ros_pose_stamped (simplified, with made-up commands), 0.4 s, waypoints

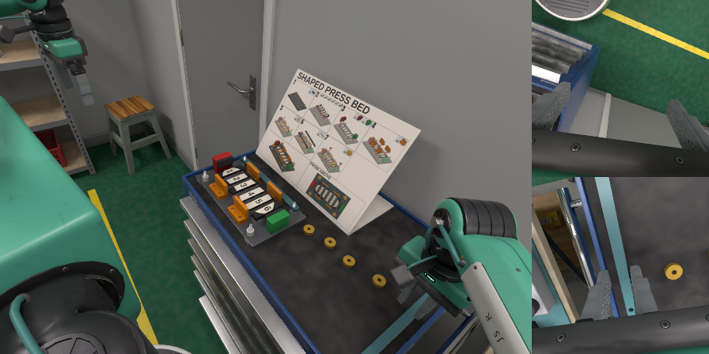R 490 -416 96, -1 1 -100, 21 98 0, 23. L 297 378 276, 0 0 -100, 0 100 0, 110. Base. Camera 108 -388 593, 58 50 -64, 69 -73 5
right_pose: {position: {x: 0.4900, y: -0.4160, z: 0.0960}, orientation: {x: -0.107, y: -0.994, z: -0.003, w: 0.005}}
right_gripper: {position: 0.0232}
left_pose: {position: {x: 0.2968, y: 0.3783, z: 0.2758}, orientation: {x: 0.000, y: -1.000, z: 0.000, w: 0.001}}
left_gripper: {position: 0.1100}
base: {forward: 0.0000, left: 0.0000, turn_left: 0.000}

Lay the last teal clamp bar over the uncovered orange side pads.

right_pose: {position: {x: 0.4899, y: -0.4206, z: 0.0961}, orientation: {x: -0.099, y: -0.995, z: 0.000, w: 0.007}}
right_gripper: {position: 0.0226}
left_pose: {position: {x: 0.2975, y: 0.3790, z: 0.2755}, orientation: {x: 0.000, y: -1.000, z: 0.000, w: 0.000}}
base: {forward: 0.0000, left: 0.0000, turn_left: -0.001}
